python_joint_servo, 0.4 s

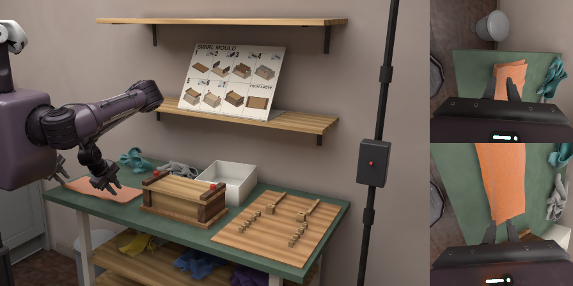R joints 103 19 -125 128 -69 -40 -67, 406 -89 930, 55 -2 -84, 83 -7 55, 22. L joints 87 69 -121 133 -36 -51 40, 418 216 908, 58 -1 -82, 82 -2 58, 22. Torso joints 777. Base. Camera -702 -1145 1588, 84 46 -30, 48 -88 0
right.servo_j([1.792, 0.324, -2.179, 2.239, -1.210, -0.702, -1.170])
right.gripper.move(0.022)
left.servo_j([1.520, 1.198, -2.112, 2.325, -0.634, -0.886, 0.701])
left.gripper.move(0.022)
torso.move(0.777)
base.move(0.000, 0.000, 0.000)

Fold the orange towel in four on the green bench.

right.servo_j([1.813, 0.407, -2.057, 2.188, -1.206, -0.459, -1.097])
right.gripper.move(0.032)
left.servo_j([1.576, 1.227, -2.040, 2.374, -0.817, -0.806, 0.825])
left.gripper.move(0.025)
